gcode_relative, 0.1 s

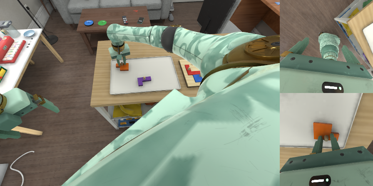R 572 -294 33, 0 0 -100, 34 94 0, 26. L 389 143 236, 0 0 -100, 0 -100 0, 110. Head -41 62. Camera 110 -42 590, 35 -31 -88, -66 -75 0

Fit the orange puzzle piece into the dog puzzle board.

T1 G91 G1 X-0.3 Y0.0 Z-0.4
